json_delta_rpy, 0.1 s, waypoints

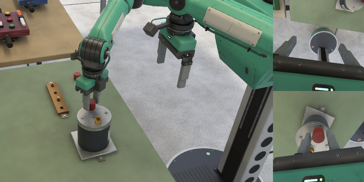R 714 -4 157, 1 -1 -100, -85 -53 0, 40. L 560 205 400, 0 0 -100, 0 -100 0, 110. Camera 1003 870 914, -37 -71 -60, -91 39 10

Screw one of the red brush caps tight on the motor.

{"right": {"position": {"x": -0.2, "y": 0.0, "z": -0.3}, "rotation": {"roll": 0.0, "pitch": 0.1, "yaw": 17.0}}, "left": {"position": {"x": -0.2, "y": -0.3, "z": 0.1}, "rotation": {"roll": 0.0, "pitch": 0.0, "yaw": 0.7}}}
